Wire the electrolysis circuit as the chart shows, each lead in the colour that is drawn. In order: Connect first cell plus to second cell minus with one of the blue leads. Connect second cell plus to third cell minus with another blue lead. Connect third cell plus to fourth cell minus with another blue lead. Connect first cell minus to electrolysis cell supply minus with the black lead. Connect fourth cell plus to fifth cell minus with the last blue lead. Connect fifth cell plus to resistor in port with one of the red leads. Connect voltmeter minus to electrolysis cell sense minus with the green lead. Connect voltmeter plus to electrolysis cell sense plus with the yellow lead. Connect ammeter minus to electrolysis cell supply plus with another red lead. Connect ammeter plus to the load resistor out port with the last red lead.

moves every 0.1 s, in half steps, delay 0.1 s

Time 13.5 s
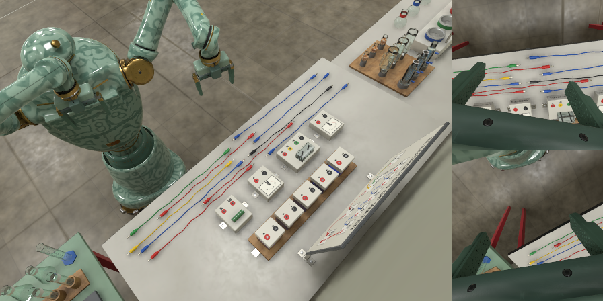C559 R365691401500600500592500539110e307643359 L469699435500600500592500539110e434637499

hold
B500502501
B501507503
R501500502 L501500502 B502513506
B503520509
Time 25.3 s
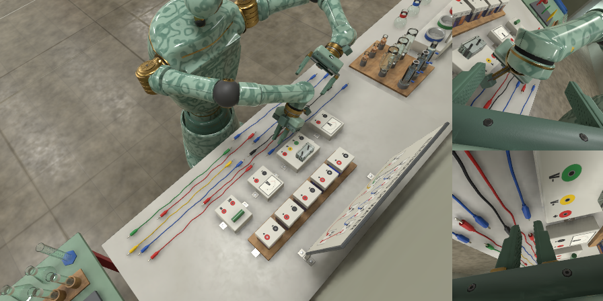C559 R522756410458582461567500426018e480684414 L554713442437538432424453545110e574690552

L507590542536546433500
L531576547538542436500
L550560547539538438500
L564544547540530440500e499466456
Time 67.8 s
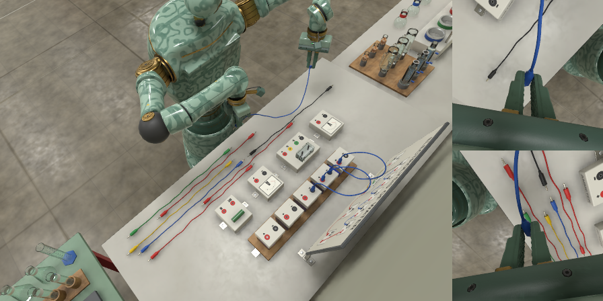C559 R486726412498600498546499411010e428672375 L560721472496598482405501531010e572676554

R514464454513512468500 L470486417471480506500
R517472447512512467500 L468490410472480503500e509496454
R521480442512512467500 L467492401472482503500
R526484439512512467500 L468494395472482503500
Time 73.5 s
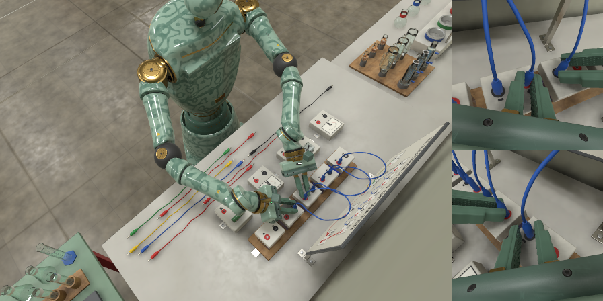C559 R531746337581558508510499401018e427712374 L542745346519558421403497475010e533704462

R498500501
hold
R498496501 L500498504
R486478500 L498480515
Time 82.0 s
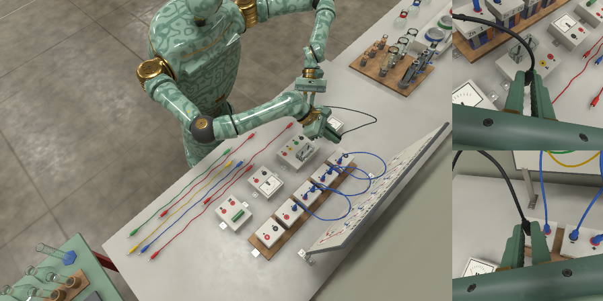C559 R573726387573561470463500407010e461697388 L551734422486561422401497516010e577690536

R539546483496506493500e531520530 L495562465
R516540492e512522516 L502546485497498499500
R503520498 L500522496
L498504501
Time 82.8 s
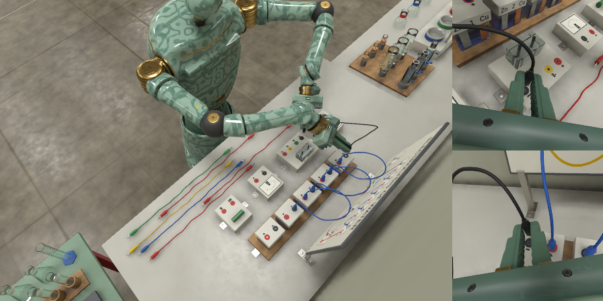C559 R581734384574558466459499409010e468700396 L550746415487558419401497513010e576700528

L499496494
L499492487
L498494489
hold
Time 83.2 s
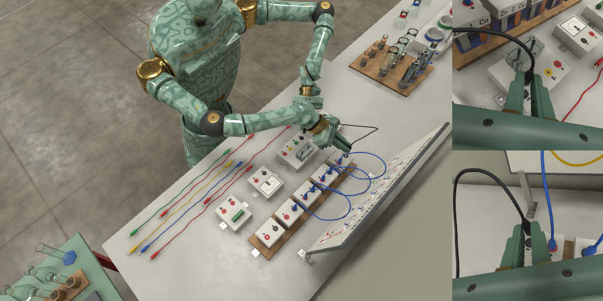C559 R581734384574558466459499409010e468700396 L550745413487558419401497513010e576699526

hold
R498516508e501502502 L496518509
R500532514e502504503 L495536515
R503532512e504508507 L495534510
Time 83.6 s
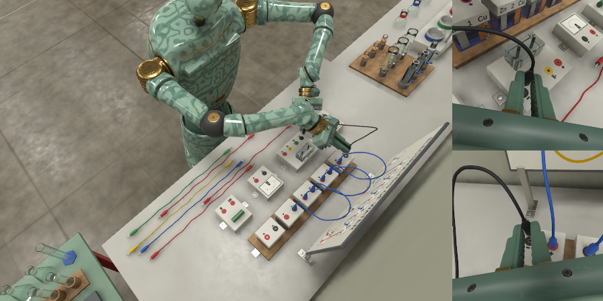C559 R581737385574558466459499409010e468700396 L550748414487558419401497513010e576700526

R505520504e504508507 L497522502
R504514500 L495514496
R504514500 L497514495
R503516501 L499516498
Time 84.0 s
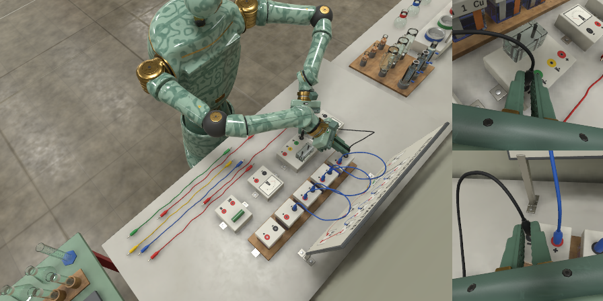C559 R582742385574558466459499409010e469702397 L549753414487558419401497513010e576704527

R498520501 L499518503
R500516500 L500514500
hold
hold
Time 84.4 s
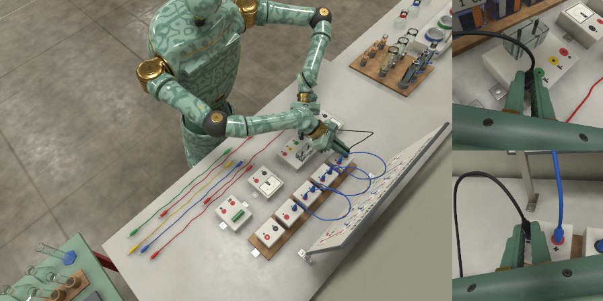C559 R582744385575557466459499409010e469704398 L549755414487557419401497513010e575706527

hold
hold
R498516501502500503500 L500518500
R498526501 L501528502504500502500
R500534500506500506500 L501534502507500503500
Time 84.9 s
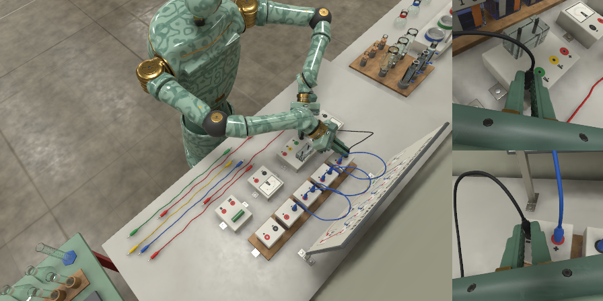C559 R582744385575557466459498409010e469704398 L549756415487557418401497513010e575707527

R500536500507500507500 L501538502510500501500
R500530500 L500534500
hold
hold
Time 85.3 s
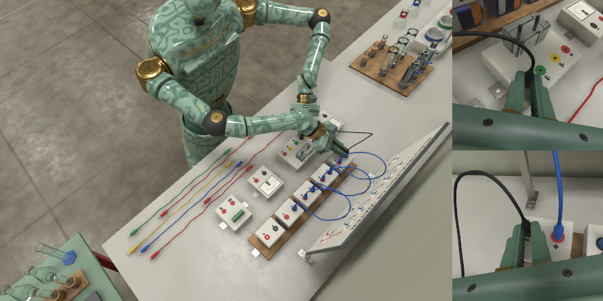C559 R582746385575557466459499409011e470705399 L549757415487556418401497514010e575708526

hold
L501536502511500503500
L501542502514500503500e499494484
Le498496482
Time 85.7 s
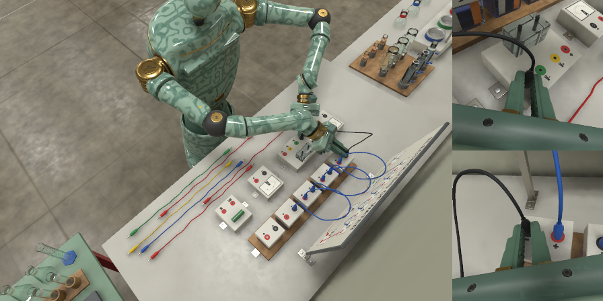C559 R582746385575557466459499409010e470706399 L549757415487556419401497514011e575708526

hold
L500534500
hold
R501524502 L500532500508498502500
R501510502502500503500 L500516500504498502500
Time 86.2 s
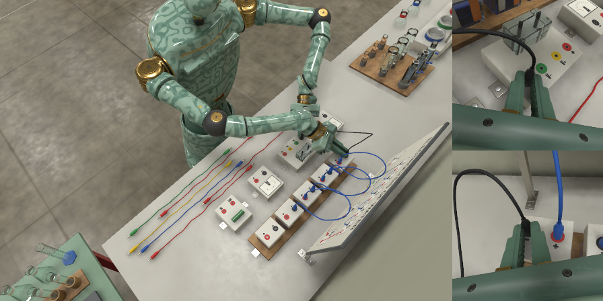C559 R582746385575557466459499409010e470705399 L549758415487558419401497514011e575707526

R501498502501500502500 L500498500501498502500
R501494502500500500500 L500494500500500500500
L500494500498500501500
hold
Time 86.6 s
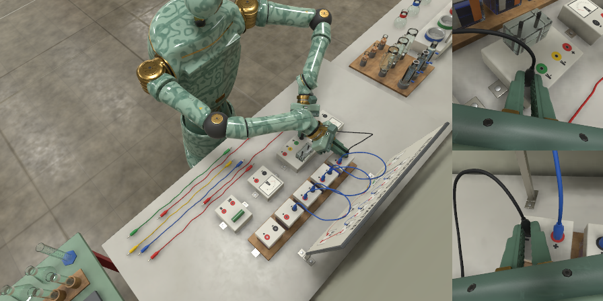C559 R582746385574558466459499409010e469705398 L549758415487558420401497514010e575707526

hold
R501496502 L500496500
R501498502499498498510 L500498500497500499510
R501498502499498498508 L500498500497500499508
hold
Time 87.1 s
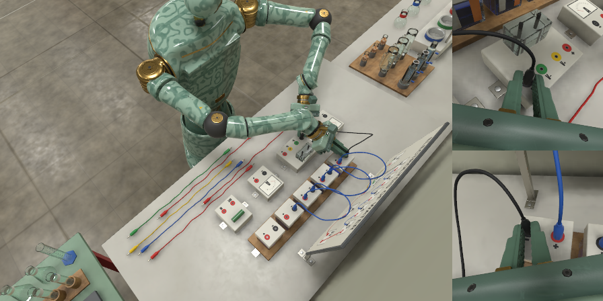C559 R582746385574558466459499409014e469705398 L549757414487557419401497514020e575707526

L498502501
R497498499 L498498504
R487480506 L500482514
R476462510 L503464524
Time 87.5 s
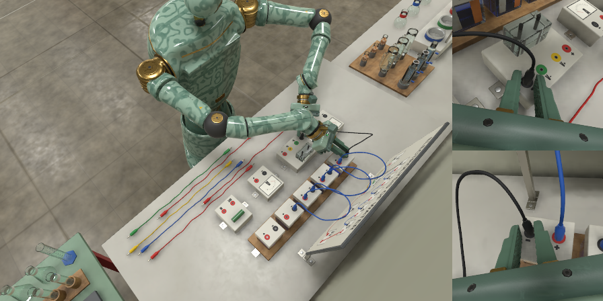C559 R582746386575557466460499408018e469705398 L549757415487557419401497514018e575707527

R472456512 L502454529e506464529
R472458512 L503454531
R471460513 L506446532
R467464516 L505438535
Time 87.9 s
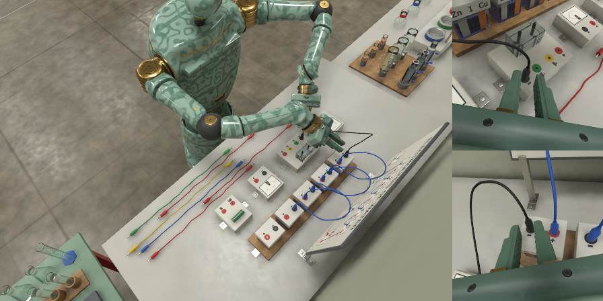C559 R577737388575557466460499409018e465700392 L550748420487557419401497514018e576701533

R469470514 L504436533
R474480511 L502446527
R485490507 L501468516501500502500
hold
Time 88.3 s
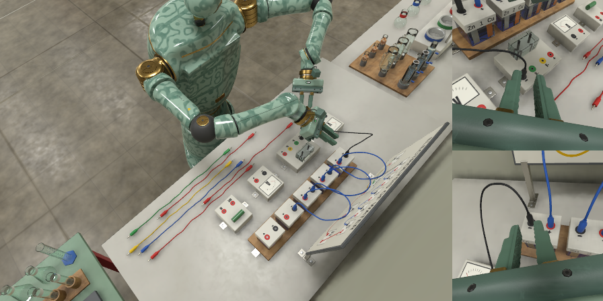C559 R570731391575557466459499409018e460695388 L551735427487557419401497514018e576694541

hold
hold
hold
hold
B500497500
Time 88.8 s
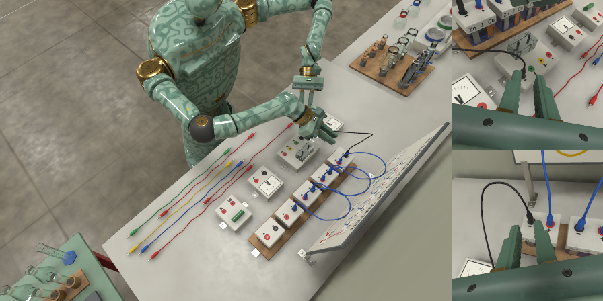C559 R570730391575557466460499409018e460695388 L551734428487557419401496514018e576693542

B499489500
R497498499 B497477500
B495465499
B494454499
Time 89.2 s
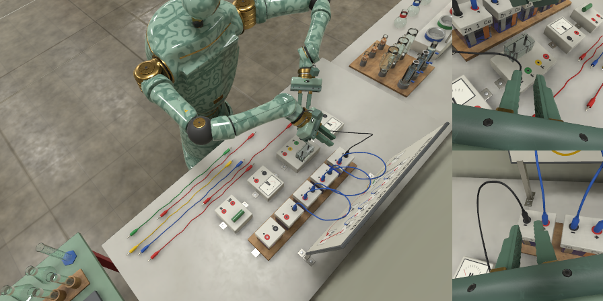C559 R566731388574558466460499409018e456695385 L548734425487557419401496514018e572693539

B493447500
B492442500
B492441499
B492441499
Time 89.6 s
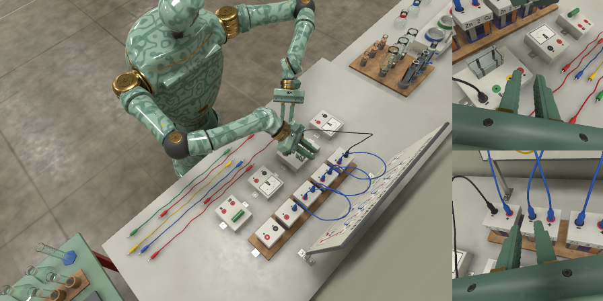C559 R548730375575557466459499409018e438695372 L529734412487557419401496514018e554693526

B493445499
B494451500
B495460500
B496470500
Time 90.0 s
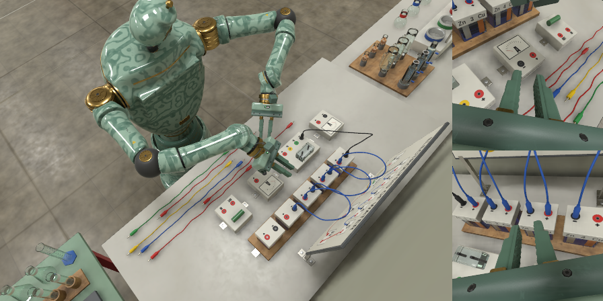C559 R527730360575557466459499409018e418695358 L509734397487557419401497514018e534693511

B497482499
L502500503500500500500
hold
hold
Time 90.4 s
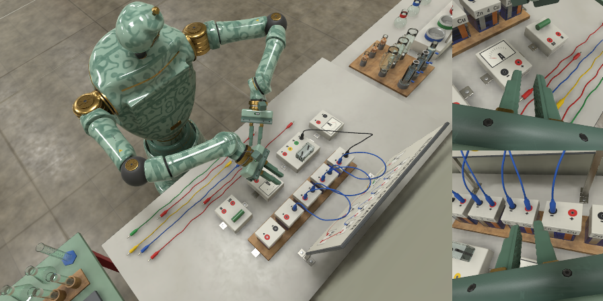C559 R520730355575557466459499409018e410695352 L501734392487557419401497514018e527693506

L499498498
hold
hold
hold
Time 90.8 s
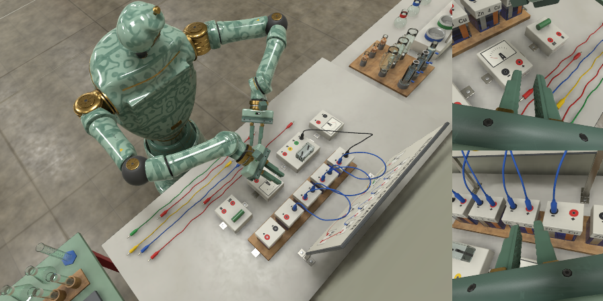C559 R520730355575557466459499409018e410695353 L502734392487557419401497514018e527693506

R472500494497494511500 L493502500510504494500
R445504483497488521500 L486504500520508487500
R429506476495486526500 L482508497525510487500
R423512477496484528500 L483512496525510487500
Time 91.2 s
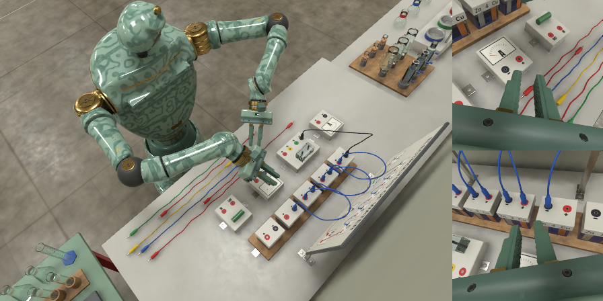C559 R515731354571562468463495407018e406692350 L501734392487564424401500517018e528691503

R416516474496482531500 L485514498525510487500
R409522471494482532500 L483516499526510484500
R407522471495482534500 L482516497527510483500
R409520471495482534500 L483516499528510485500
